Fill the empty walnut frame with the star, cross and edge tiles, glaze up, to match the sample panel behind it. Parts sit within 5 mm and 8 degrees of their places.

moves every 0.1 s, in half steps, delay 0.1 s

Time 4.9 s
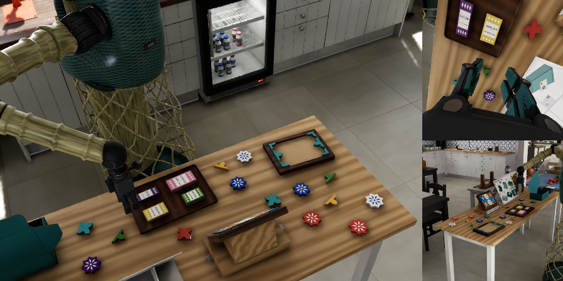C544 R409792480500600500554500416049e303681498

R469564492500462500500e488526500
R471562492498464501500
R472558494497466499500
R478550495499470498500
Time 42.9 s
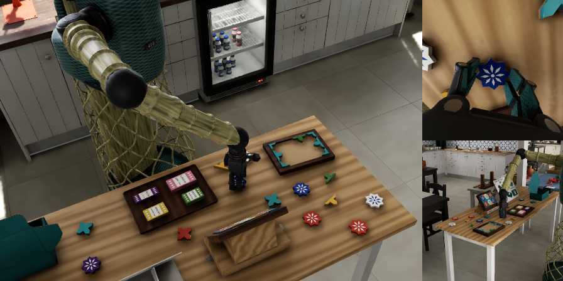C544 R505828533500600500475500403062e426686500

R547438548498492501500e528472522
R570458565498490501500e553486535
R579482573501492502500e571504545
R583496578500492500500e576516549
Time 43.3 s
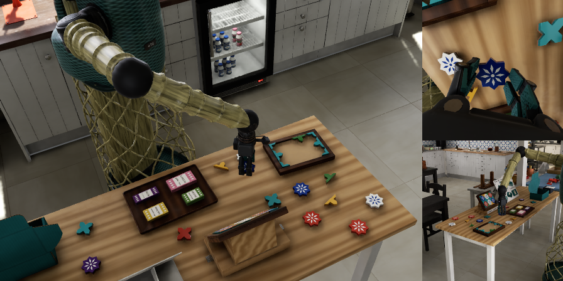C544 R516818544500600500481500402062e431680505

R582498576499490498500e572520549
R578498574499490498500e568520551
R573498570502492499500e563522550
R566500563502494499500e552520545
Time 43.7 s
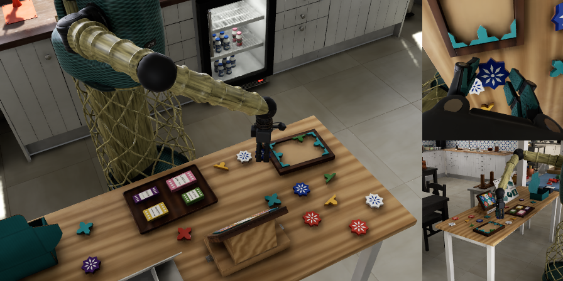C544 R533817560499600500487500401062e447684516

R558502553499494498500e548522543
R552504548499494498500
R545508540
R532514532502496499500
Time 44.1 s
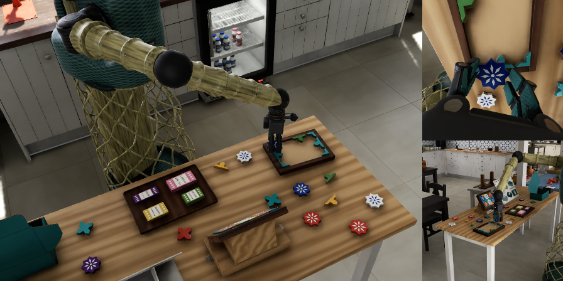C544 R545818572499600500491500400062e458689525

R525516524
R516516514499498498500
R508516509
R502514503e504514502
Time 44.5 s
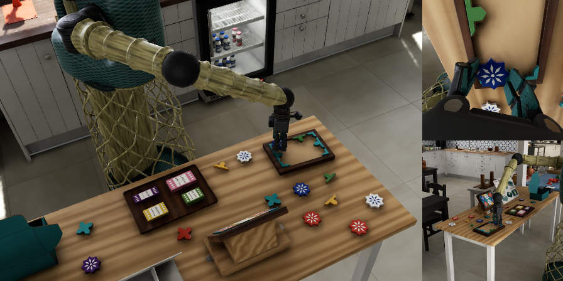C544 R550822576500600500493500400062e463692531

R500508500
hold
hold
hold
